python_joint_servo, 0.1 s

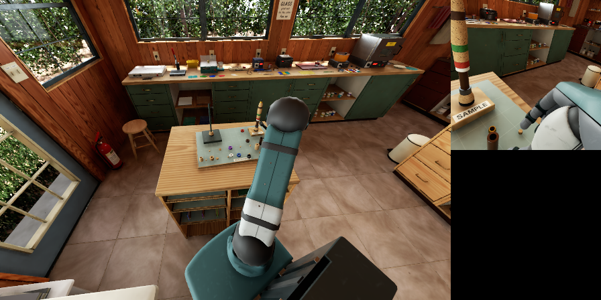R joints 54 32 106 -5 45, 458 -496 105, 51 2 -86, 2 -100 0, 18, tips 15 24 125, 15 70 126, 7 43 74. Torso joints 649. Base. Camera 7 127 723, 58 -39 -71, -56 -83 0
arm.servo_j([0.949, 0.567, 1.857, -0.094, 0.782])
arm.gripper.move(0.018)
arm.move_thumb(0.015, 0.024, 0.125)
arm.move_index(0.015, 0.070, 0.126)
arm.move_middle(0.007, 0.043, 0.074)
torso.move(0.649)
base.move(0.000, 0.000, 0.000)

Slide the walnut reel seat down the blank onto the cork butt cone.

arm.servo_j([0.927, 0.612, 1.813, -0.095, 0.780])
arm.move_index(0.015, 0.069, 0.126)
